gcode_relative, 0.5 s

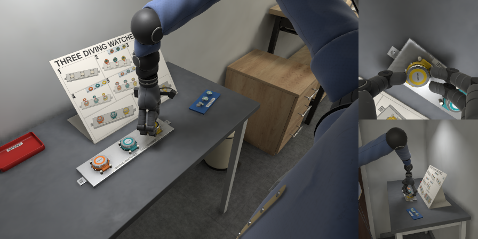R 628 -142 916, 0 0 -100, -55 83 0, 42, tips 0 -33 159, 15 31 160, -15 32 160. Base. Camera 109 281 1511, 51 -56 -65, -74 -68 0

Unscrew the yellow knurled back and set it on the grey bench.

G91 G1 X0.5 Y-0.3 Z0.3 A0.1 B0.1 C-51.1 S42.4
